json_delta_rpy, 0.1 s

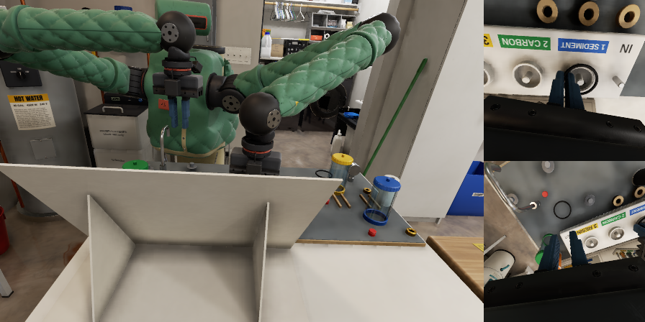R 550 226 1111, 0 0 -100, -8 100 0, 18. L 620 443 970, 0 0 -100, -9 100 0, 5. Base. Camera 1135 521 1314, -88 -19 -43, -24 97 6

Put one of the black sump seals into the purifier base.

{"left": {"grip": 0.18}}
